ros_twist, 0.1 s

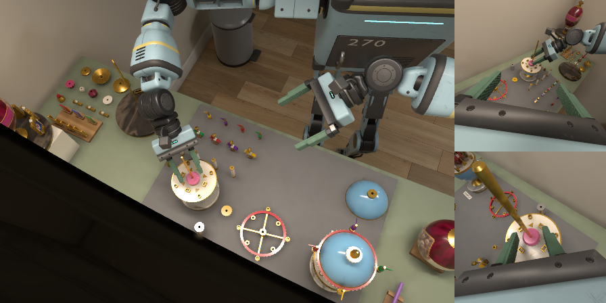R 480 -491 163, 57 38 -73, 55 -83 0, 47. L 398 -232 342, 34 -80 -50, -92 -38 -1, 110. Base. Camera 791 -258 1051, -39 -14 -91, -14 99 -9

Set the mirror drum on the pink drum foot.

right_twist: {linear: {x: -0.025, y: -0.016, z: 0.234}, angular: {x: 0.03, y: 0.02, z: -0.01}}
right_gripper: {position: 0.047}
left_twist: {linear: {x: 0.000, y: 0.000, z: 0.000}, angular: {x: 0.00, y: 0.00, z: 0.00}}
left_gripper: {position: 0.110}
cmd_vel: {linear: {x: 0.000, y: 0.000}, angular: {z: 0.00}}
